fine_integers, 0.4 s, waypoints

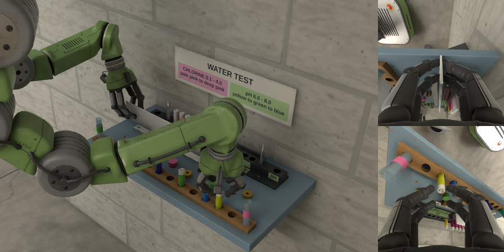R 449 -363 68, 29 21 -93, -57 82 0, 22, tips 19 -19 147, 18 19 147, -18 19 146, -18 -19 146. L 577 86 25, 0 -37 -93, 100 0 0, 0, tips 18 6 146, 18 -8 146, -18 -7 146, -18 6 146. Base. Camera -230 -861 770, 63 56 -54, 66 -75 1
44858,-36332,6827,-8357,26573,1594,2238,1855,-1924,14671,1842,1915,14707,-1842,1919,14630,-1842,-1877,14649,57654,8612,2471,20080,20153,-3861,0,1843,624,14626,1842,-755,14577,-1842,-727,14567,-1842,649,14606,0,0,0

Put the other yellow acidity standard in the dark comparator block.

44867,-36144,6792,-8353,26576,1584,1161,1855,-1424,14671,1842,1315,14607,-1842,1519,14630,-1842,-1377,14649,57623,8640,2515,20056,20130,-3891,0,1843,-1160,13721,1842,1861,13066,-1842,1954,12894,-1842,-2143,12818,-1,3,1
